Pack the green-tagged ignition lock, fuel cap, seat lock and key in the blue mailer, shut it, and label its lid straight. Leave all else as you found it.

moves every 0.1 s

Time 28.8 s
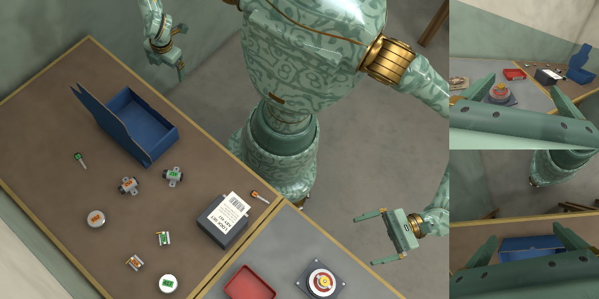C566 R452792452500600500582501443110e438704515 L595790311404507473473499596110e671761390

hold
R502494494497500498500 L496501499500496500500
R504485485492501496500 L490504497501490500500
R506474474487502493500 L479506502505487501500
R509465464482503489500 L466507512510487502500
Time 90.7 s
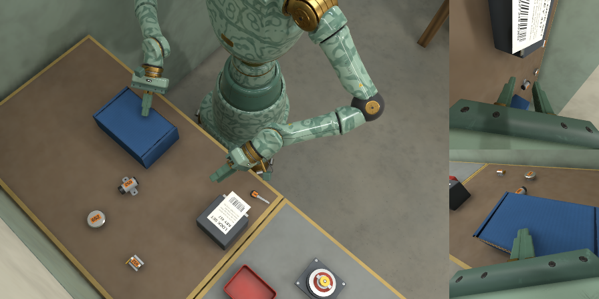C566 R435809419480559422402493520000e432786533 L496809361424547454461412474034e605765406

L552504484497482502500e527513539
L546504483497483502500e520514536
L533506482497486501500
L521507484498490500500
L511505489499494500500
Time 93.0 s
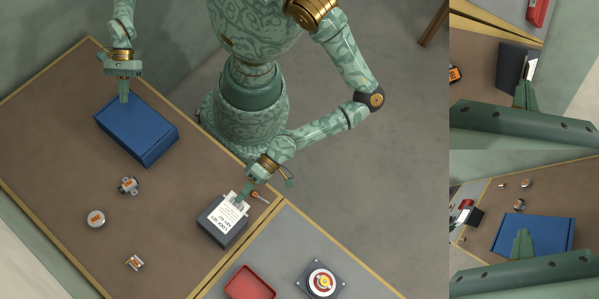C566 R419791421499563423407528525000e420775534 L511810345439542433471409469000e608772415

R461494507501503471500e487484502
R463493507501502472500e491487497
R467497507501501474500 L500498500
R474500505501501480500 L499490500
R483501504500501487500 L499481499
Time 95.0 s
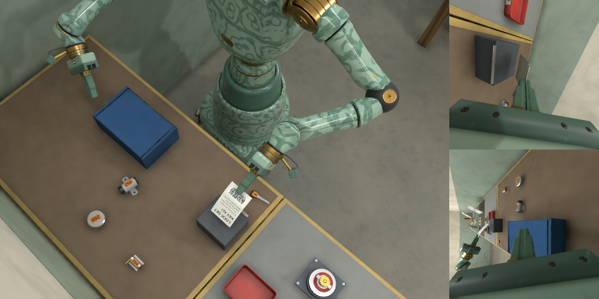C566 R398790425528558423435570529000e415768531 L511790345439542433471409469000e612758407

hold
R507507494 L492492508502500499500
R514515488500500499500 L482485517504501498500
R519522484 L472484526506502497500
R521523484 L466487532508501497500
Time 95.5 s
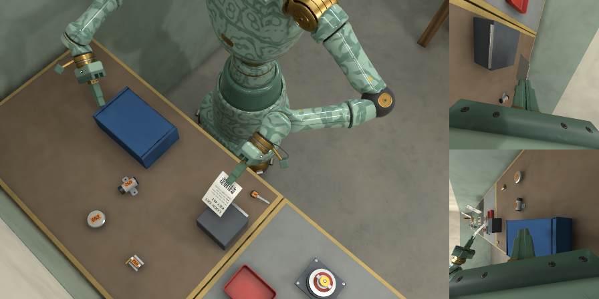C566 R404797420528557423436571529000e418771528 L502785353439548437468412464000e608758403

R518519487 L462489536508501496500
R512514491500500500500 L461490537507501496500
R505507495 L461491538506500496500e446536497
L462492538505498496500e440536501
L463494538503497497500e436533506
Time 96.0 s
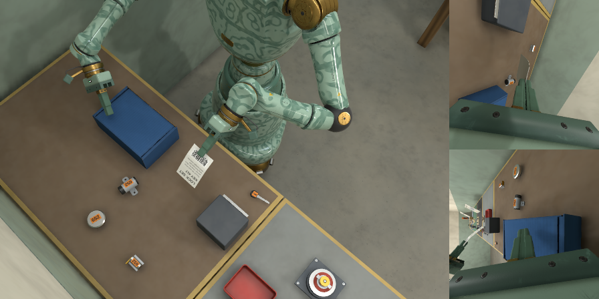C566 R408802416528557423436571529000e421774525 L481781373444559442463420453000e582774400

L465496538501496498500e436529513
R501499501 L465498538499494498500e438527520
L465500538497494499500
L465504537495495501500
L464506537494497502500
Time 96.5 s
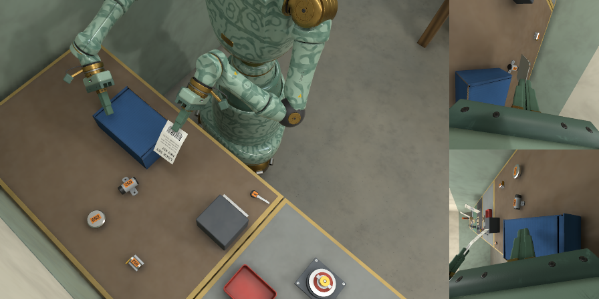C566 R408802417528557423436571529000e421774525 L462781393450557435466418454000e551787411

L462507536494499503500
L461509535494501503500e467501516
L460511534495503504500e471497512
L460511533495504504500e473496511
L462512531496505504500e475495510
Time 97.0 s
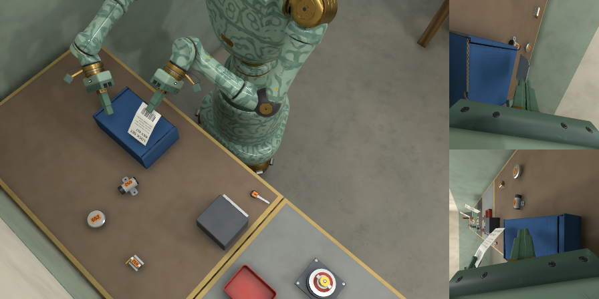C566 R408802417528557423436571529000e421774525 L441786411445547431470412464000e533788420

L467513528497505504500e480495508
L475514521498504503500e486495505
L484513513499503502500
L492509506
hold
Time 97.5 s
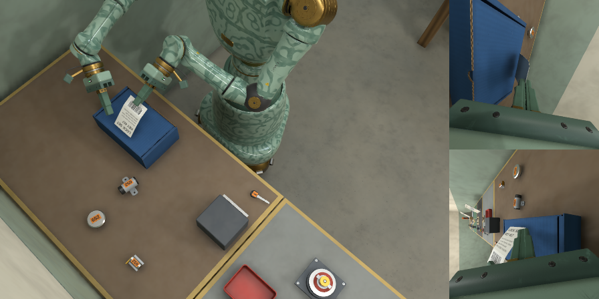C566 R408802417528557423436571529000e421774525 L431792419440542432472409468000e526786424

L500501500500501500500
L501500500
L501501500
L500507501
L500515501501500499500
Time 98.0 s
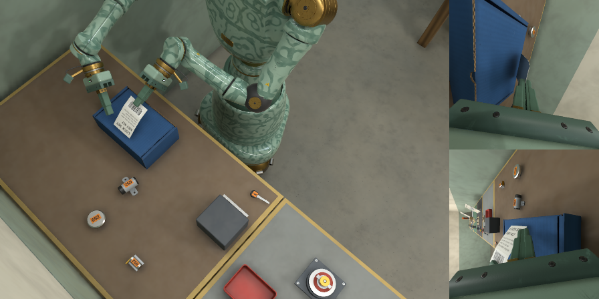C566 R408802417528557423436571529000e421774525 L431794419439543433471410468000e526786423

L502518504503500497500
L505518506505500495500
L506518507507501494500
R502500499 L504517505508501493500
R509501492 L503514502508500493500
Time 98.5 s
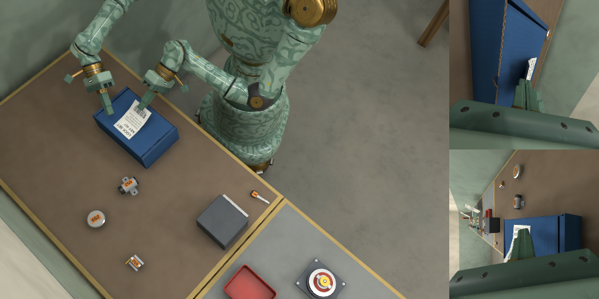C566 R409802416528557423436571529000e421774525 L432804422444556439462417459000e528788426

R518503484 L501509501507500494500
R526507477 L501504500504500496500
R528511476
R519515484 L501500500
R507516494
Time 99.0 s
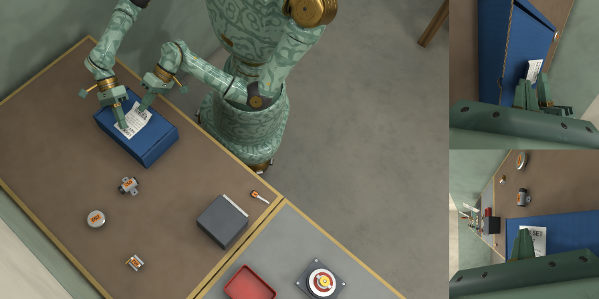C566 R419808406529558423436571529000e427776518 L433806422446561442459421455000e527789427

R501510500
R500506501500500500500
hold
hold
R500498501 L500499501501499499500
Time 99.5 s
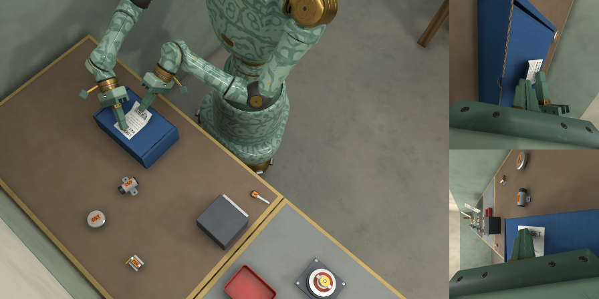C566 R419808406529556423436572528000e428777517 L433806422446561441459421455000e527789427

R502492502
R510491511
R518495520
R515505518
R507512508 L500499501500500500513
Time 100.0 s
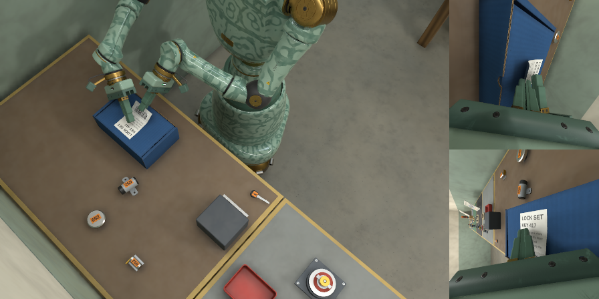C566 R425808412528557423436571529000e427779525 L433805422448562442458421454001e527789427

R502511502
hold
hold
hold
hold
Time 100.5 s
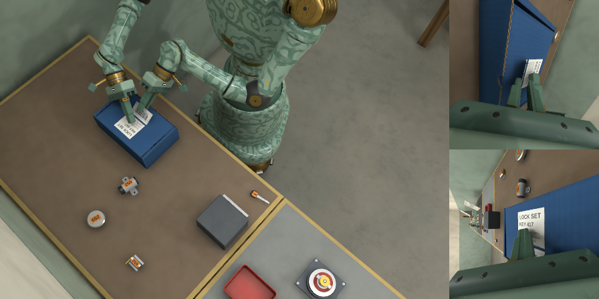C566 R425809413529556423436571529000e427780525 L433805422448562442458422454013e527789428

hold
L502499502
L505497505
L509494509
R500503500 L512493512e505506506
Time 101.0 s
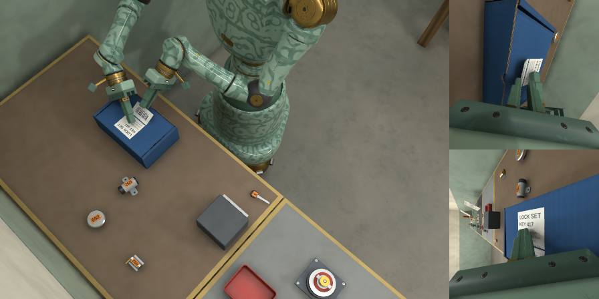C566 R425809413529556423436572528000e427780525 L435804425447562442458422454013e528790429

R500497500 L514492514e505506508
R502492503 L516489512e507507508
R513491514 L520483501498503500500
R523496525 L525478487495505499512
R519506520 L530476478493507499500
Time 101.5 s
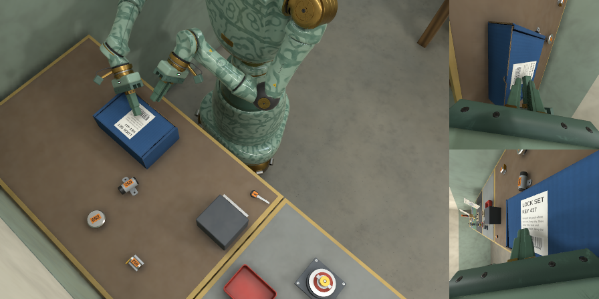C566 R431806419528557423436571529000e426781531 L446795425445560442456420460025e534793428

R508512509 L532477475493508499537
R502510502 L529479476492507498500
L525481479492505498500e522492475
L518485484493503499500
R501502500 L511489488495502499500
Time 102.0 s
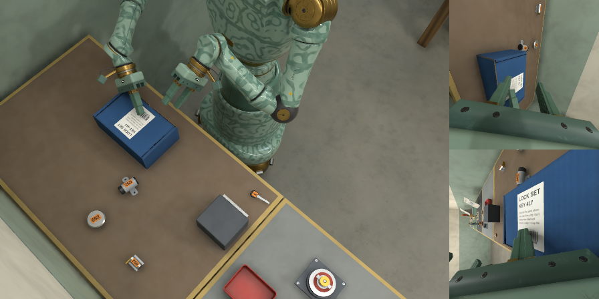C566 R432809420529557423436571529000e428783534 L459786415440554441450417475050e547790415

R501493500
R499482501501501501540 L501498498
R488472507498506503540
R478469514496511506538
R473471517497514509500
